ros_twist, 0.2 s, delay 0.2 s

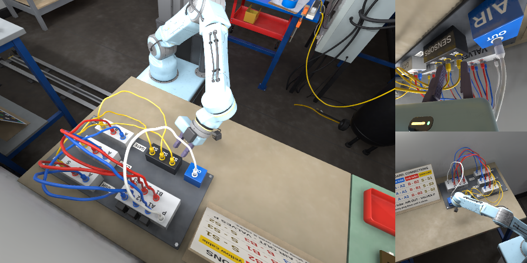R 554 377 98, 56 -25 -79, 44 90 2, 30. Camera 833 500 665, -54 -17 -82, -43 90 9

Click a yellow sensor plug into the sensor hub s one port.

twist: {linear: {x: -0.179, y: 0.065, z: 0.121}, angular: {x: 0.01, y: -0.01, z: 0.01}}
gripper: {position: 0.051}
